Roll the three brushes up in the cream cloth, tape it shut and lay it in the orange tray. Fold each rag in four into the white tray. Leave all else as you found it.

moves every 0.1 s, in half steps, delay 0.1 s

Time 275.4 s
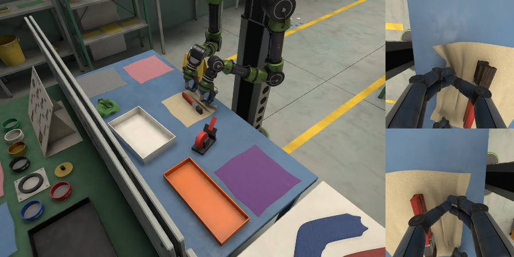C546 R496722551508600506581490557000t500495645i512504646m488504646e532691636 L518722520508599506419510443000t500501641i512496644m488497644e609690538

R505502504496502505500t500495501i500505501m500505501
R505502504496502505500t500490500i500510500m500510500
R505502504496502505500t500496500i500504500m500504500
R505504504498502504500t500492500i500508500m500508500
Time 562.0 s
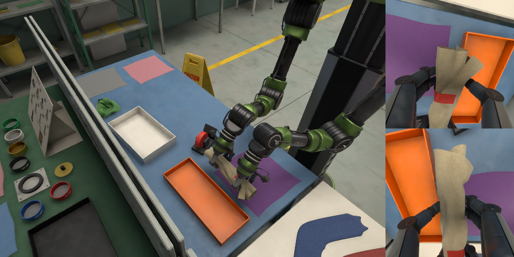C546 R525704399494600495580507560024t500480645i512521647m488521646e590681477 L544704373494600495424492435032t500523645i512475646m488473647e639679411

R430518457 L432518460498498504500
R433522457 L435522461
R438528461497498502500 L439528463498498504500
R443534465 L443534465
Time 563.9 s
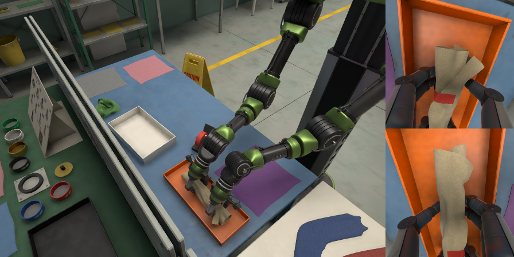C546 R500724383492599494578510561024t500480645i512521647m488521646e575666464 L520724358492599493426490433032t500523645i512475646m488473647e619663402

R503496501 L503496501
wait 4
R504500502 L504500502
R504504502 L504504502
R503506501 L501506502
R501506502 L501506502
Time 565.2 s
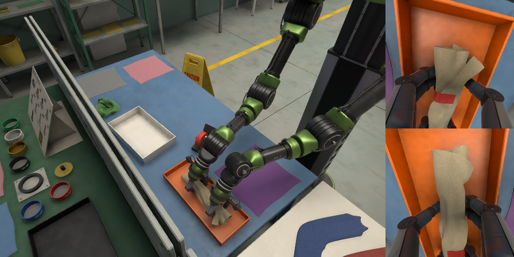C546 R500726383492600494578510561024t500480645i512521647m488521646e575666464 L520726358492599493426490433032t500523645i512475646m488473647e619663402

L503502501
hold
hold
hold
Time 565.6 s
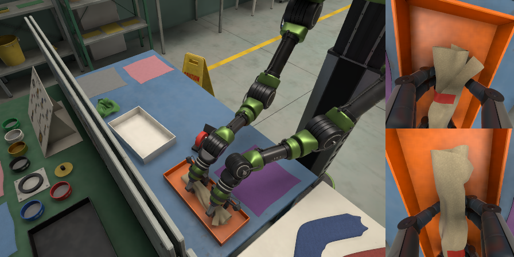C546 R500727383492599494578510561024t500480645i512521647m488521646e575666464 L520726358492599493426490433032t500523645i512475646m488473647e619662402

hold
Rm500496499
Rt500503499i500497499m500497499 Lt500497499i500503499m500503499
R501500502t500499500i500500499m500500499 Lt500501500i500499500m500501500
Rt500496500i500502500m500502500 Lt500505500i500498500m500499500
Rt500496500i500503500m500503500 Li500497500
Rt500496500 Lt500504500
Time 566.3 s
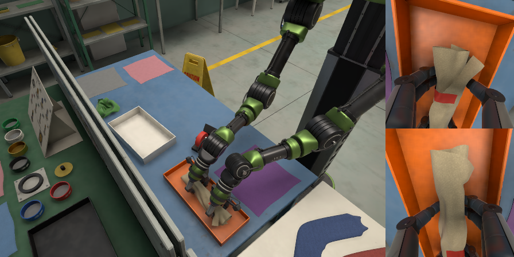C546 R500727383492599494578510561027t500477645i512521646m488522646e574666464 L520726358492599493426490433036t500526645i512474646m488473646e619662402

Rt500496500i500506500m500504500 Lt500504500i500497500m500497500
Rt500498500 L501498502t500502500
Rt500497500i500508501m500506501 Lt500503500i500496500m500495500
Ri500507501m500506501 Lm500495500
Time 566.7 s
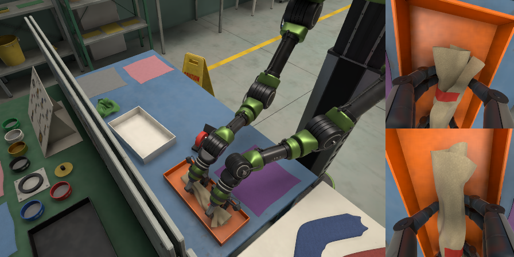C546 R500727383492599494578510561035t500473645i512525646m488525646e574666464 L520726358492599493426490433042t500530645i512471646m488471646e619662402

Rt500496500i500508501m500507501 Lt500504500i500495500m500494500
R503500501i500508500m500507500 L502500499m500494500
Rm500507500 Li500496500
hold
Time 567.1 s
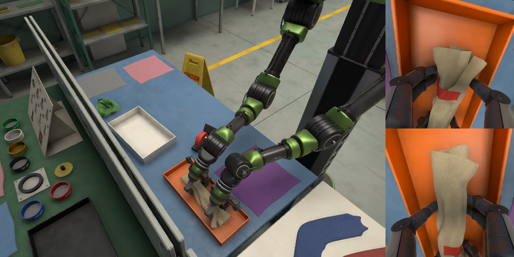C546 R500726383492599494578510561044t500470645i512531646m488530646e574666464 L520726358492599493426490433050t500534645i512467646m488466646e618662402

Rt500497500i500505501m500506501 L503500501t500502501i500496501m500495501
Li500496501
Rt500496500i500506501m500507501 Lt500504500i500494501m500494501
R501502502t500497500 Li500494500
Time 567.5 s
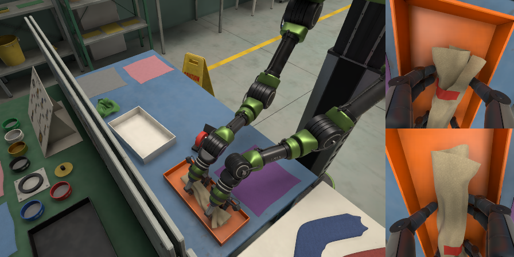C546 R500726383492599494578510561050t500467645i512535647m488534647e574666463 L519726357492599493426490433054t500536646i512465647m488464647e618662402

Rt500496500i500507500m500508500 Lt500503499i500493500m500494500
L503502501t500502500i500493500m500494500
Rt500496500i500507500m500508500 Lt500504500i500493500m500492500
Rt500496500i500506500 L501502502t500503500i500494500
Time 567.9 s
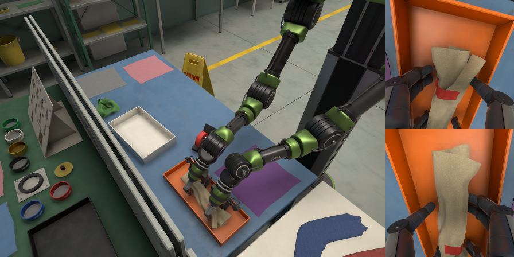C546 R500726383492600494578510561058t500464645i512538647m488538647e574666463 L519726357492599493426490433061t500539645i512461647m488461647e618662402

Rt500495500i500507500m500508500 Lt500504500i500493500m500493500
Ri500506500 Li500494500m500494500
Ri500505500 L503502501
Rm500504500 Li500497500m500497500
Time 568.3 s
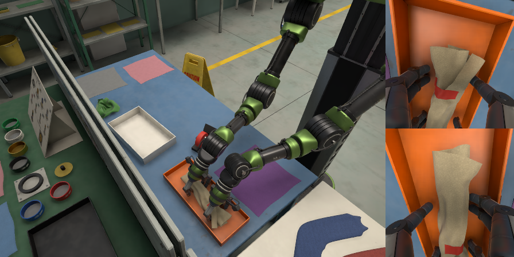C546 R500726383492600494578510561068t500459645i512544646m488544646e574666463 L519726357492599493426490433071t500543645i512455646m488455646e618661402

R503502501t500497500i500504500m500505500 Lt500503500i500496500m500496500
R503492501t500498500m500504500 L503492501
R501480502t500498500 L503480501
R501466502i500500501m500500501 L501466502i500499500m500499500
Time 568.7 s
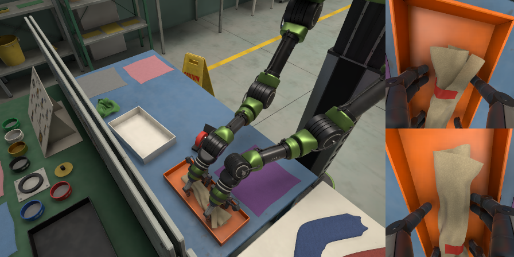C546 R500726383492600494578510561073t500457645i512547646m488547646e574665463 L519726357492599493426490433077t500545645i512452646m488452646e618661402

R501456502i500497500m500496500 L501456502i500503500m500503500
R504450502i500496500 L504450502m500504500
R507448503m500496500 L507446503i500503500
R509450506i500498500 L510448505i500502500
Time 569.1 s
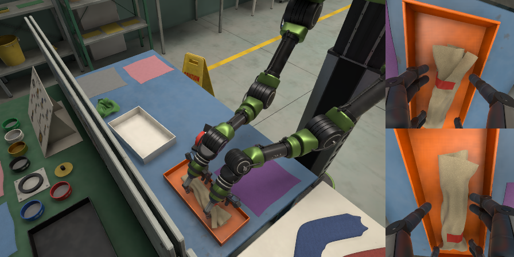C546 R500719383492599494578510561071t500456645i512545646m488544646e574666464 L519719357492599493426490433075t500546645i512453646m488454646e618662402

R511454507 L513454509
R510468508 L510470508
R508482505 L506484506
L504494502
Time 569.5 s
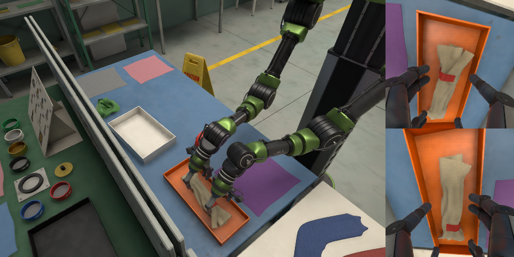C546 R501712384492599494578510561070t500456645i512544646m488543647e575667464 L521712358492599493426489433074t500546645i512454646m488455646e620664403

hold
hold
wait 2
R508498505 L509498504i500501500
R516498511i500499500 L519496507t500499500
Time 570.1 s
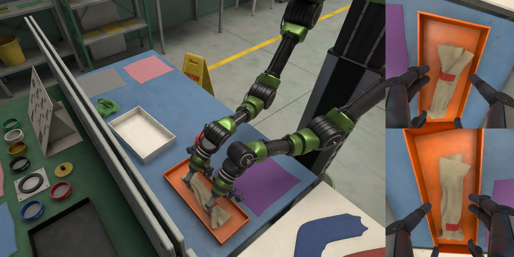C546 R501712384492599494578510561070t500456645i512543646m488543647e575667464 L521712358492599493426490433074t500546645i512455646m488455646e620664403

R533496519501502497500 L538496511502500499500i500502500m500502500
R549496528t500501500 L556496517i500501500m500501500
R561494537502504496500i500499500m500499500 L573496522502500496500t500496500i500503500m500503500
R573496544502504496500 L584496528504502495500t500497500m500503500
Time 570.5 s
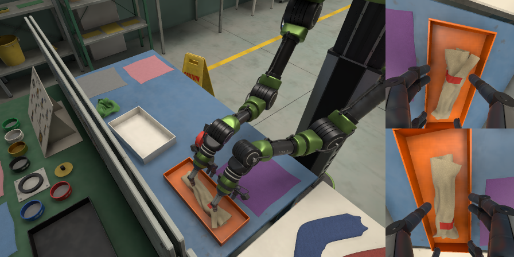C546 R506711387493600494579509561070t500456645i512543647m488543647e578671467 L526711360492600494426490433072t500545645i512456646m488456646e624668404

R577496546502506496500t500504500i500497500m500497500 L590498530t500497500i500503500
R579500547502506496500t500501500i500498500m500498500 L590500530504502495500t500499500m500502500
R578504548504506495500t500504500i500497500m500497500 L590504533t500496500i500503500m500503500
R578508548t500501500i500499500m500499500 L588506534504500495500t500499500i500501500m500501500
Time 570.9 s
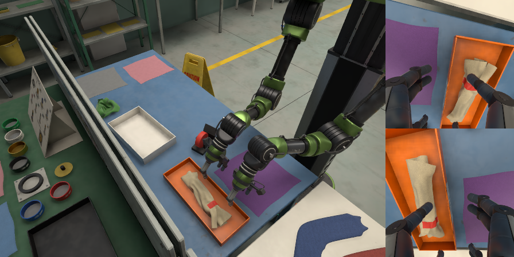C546 R518711394494600495581507558065t500459645i512541647m488541647e586678474 L540711365494600496426493433067t500542645i512458646m488458646e636677408

R578510548504504495500t500500501 L588512534504500495500i500501500m500501500
R579514550t500499500 L586514535m500501500
R579516550502504496500 L586518535502502496500
R579520550502504496500t500501500i500499500m500499500 L587520537502502496500t500499500
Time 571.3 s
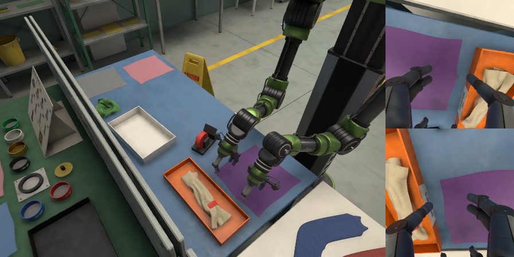C546 R533713404497600497583504556064t500459646i512540647m488540647e595684482 L557713371496600498425496434064t500541645i512459646m488460646e648684412

R576520549504504495500 L586520538504502495500t500499500i500501500
R576520549504504495500 L586520538
R571520545 L577518536502502496500m500501500
R563518540502504496500 L570518532i500501500
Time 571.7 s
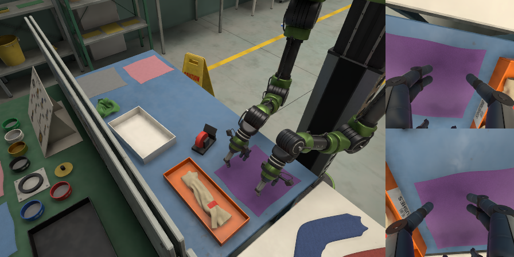C546 R546717412499600499584502554063t500460646i512540647m488540647e603688491 L571717378498600499425498434063t500540645i512460646m488460647e661689417

R547512529 L553512523502500496500
R532508520 L536508515
L520504509502500499500
R508502505
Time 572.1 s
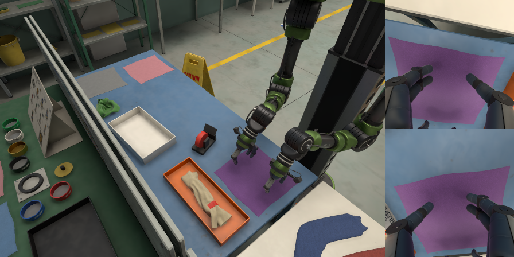C546 R554719417500600499585500553062t500460646i512540647m488540647e608690498 L580719382500600500425500434063t500540645i512460646m488461647e670690421

hold
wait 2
R501502502 L501502502
R501504502500498500500 L501506502500502500500
R501512502500496500500 L501512502
